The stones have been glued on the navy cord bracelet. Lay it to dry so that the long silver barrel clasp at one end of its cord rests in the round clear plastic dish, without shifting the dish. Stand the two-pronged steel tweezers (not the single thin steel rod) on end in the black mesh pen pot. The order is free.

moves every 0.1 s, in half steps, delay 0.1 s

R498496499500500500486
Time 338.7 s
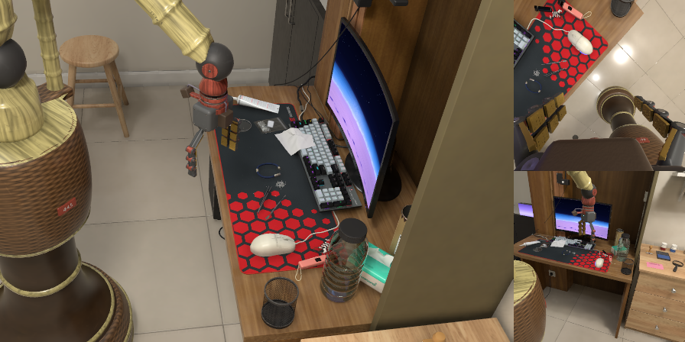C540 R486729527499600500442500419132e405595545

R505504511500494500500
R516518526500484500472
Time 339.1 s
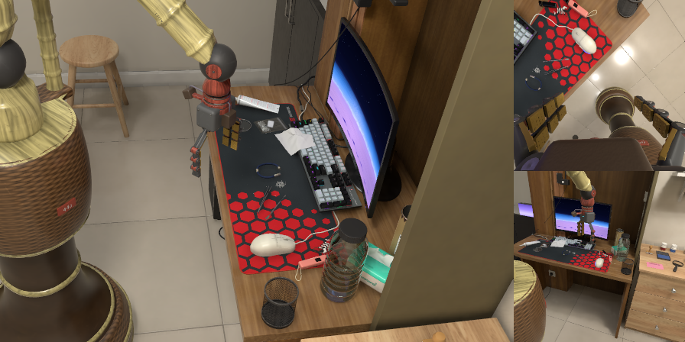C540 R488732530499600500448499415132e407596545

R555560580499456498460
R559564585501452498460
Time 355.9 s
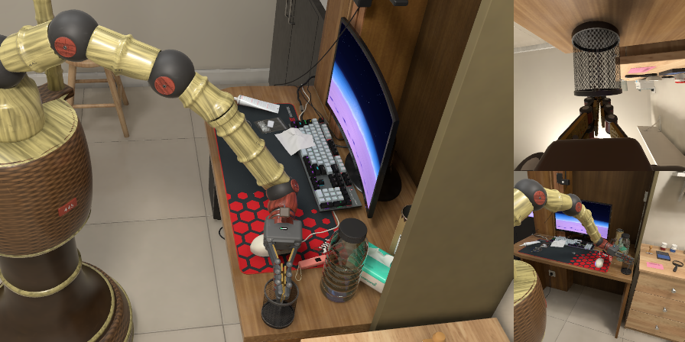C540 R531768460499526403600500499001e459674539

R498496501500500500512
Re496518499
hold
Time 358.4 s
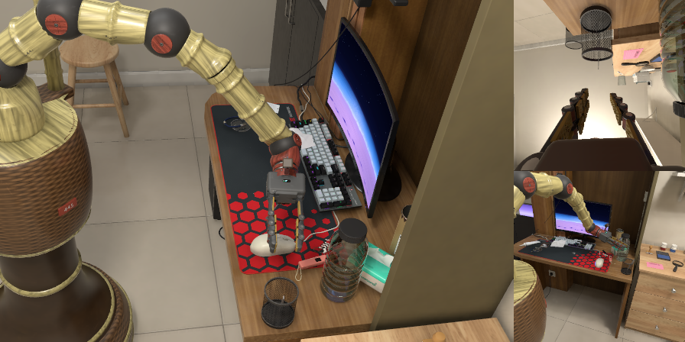C540 R531746478499526403600500499045e455655550

hold
hold
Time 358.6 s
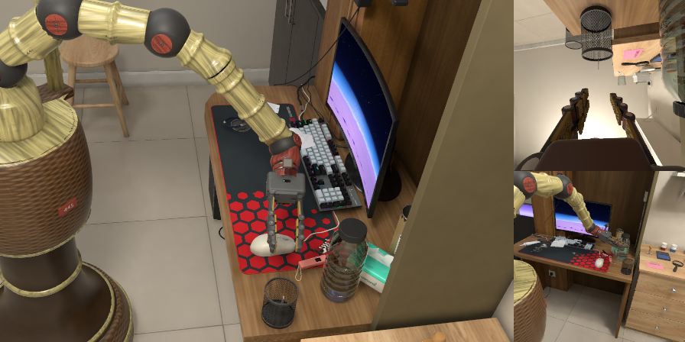C540 R531746478499526403600500499045e455655550

done
